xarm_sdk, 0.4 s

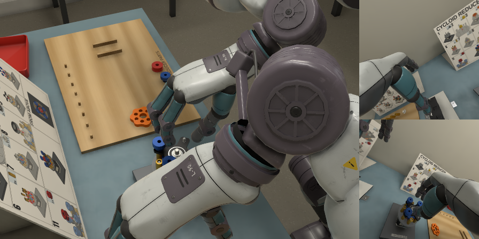R 616 45 968, 26 -5 -96, 95 -16 27, 31, tips 21 32 154, 34 83 155, 9 84 154. L 734 276 1047, 0 0 -100, -100 0 0, 119, tips 22 14 152, 30 -130 154, 6 -130 154. Camera 824 529 1538, -27 -65 -72, -93 37 1
right.set_servo_cartesian([616.3, 44.9, 968.4, 164.4, 0.4, 80.6])
right.set_gripper_position(218)
right.move_thumb(21.5, 32.5, 153.7)
right.move_index(33.6, 83.3, 154.6)
right.move_middle(8.7, 83.5, 154.0)
left.set_servo_cartesian([734.4, 276.0, 1047.1, 180.0, 0.0, -90.0])
left.set_gripper_position(850)
left.move_thumb(21.6, 13.6, 151.9)
left.move_index(29.9, -129.6, 153.6)
left.move_middle(5.8, -130.1, 154.5)

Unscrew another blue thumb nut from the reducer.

right.set_servo_cartesian([603.1, 58.3, 953.5, 178.4, 0.5, 80.7])
right.set_gripper_position(205)
right.move_thumb(21.5, 33.5, 153.7)
right.move_index(33.6, 83.1, 154.6)
right.move_middle(9.5, 82.4, 155.0)
left.set_servo_cartesian([734.1, 276.3, 1047.0, 180.0, 0.1, -90.0])
